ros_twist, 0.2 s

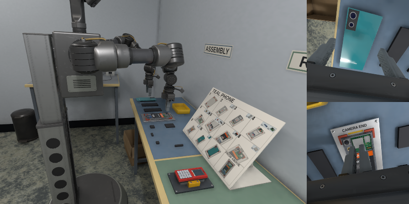R 550 -21 63, 1 0 -100, -13 -99 0, 8. L 538 327 64, 0 -1 -100, -10 -99 1, 88. Base. Camera 71 -947 500, 35 87 -35, 93 -35 6

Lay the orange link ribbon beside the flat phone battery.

right_twist: {linear: {x: 0.077, y: -0.028, z: 0.195}, angular: {x: -0.04, y: -0.24, z: 0.09}}
right_gripper: {position: 0.048}
left_twist: {linear: {x: 0.000, y: 0.000, z: 0.000}, angular: {x: 0.00, y: 0.00, z: 0.00}}
left_gripper: {position: 0.088}
cmd_vel: {linear: {x: 0.000, y: 0.000}, angular: {z: 0.00}}
